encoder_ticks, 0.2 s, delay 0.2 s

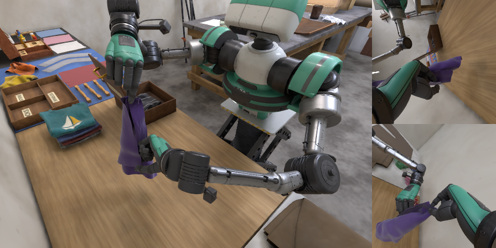R joints 96 27 -48 86 83 -76 -17, 574 -11 387, 34 17 -93, 32 90 28, 0, tips 15 38 124, 16 53 125, 6 45 62, -11 43 55, -23 42 51. L joints 71 29 -42 76 109 -78 -123, 600 30 207, 54 -61 -57, 75 66 1, 1, tips 15 -35 123, 16 -59 124, 6 -44 73, -10 -40 65, -21 -39 59. Torso joints 223. Base. Camera 749 384 641, -51 -59 -63, -75 66 0
3144,2353,1507,3026,2996,1183,1850,0,15,38,124,16,53,125,6,45,62,-11,43,55,-23,42,51,2859,2375,1566,2915,3284,1163,653,1,15,-35,123,16,-59,124,6,-44,73,-10,-40,65,-21,-39,59,223,0,0,2048

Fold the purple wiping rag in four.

3144,2353,1507,3026,2996,1183,1850,0,18,59,116,21,33,116,6,45,62,-10,43,56,-22,42,51,2859,2373,1565,2916,3282,1165,654,0,16,-34,124,16,-61,125,6,-43,75,-10,-40,66,-21,-39,60,223,0,0,2048
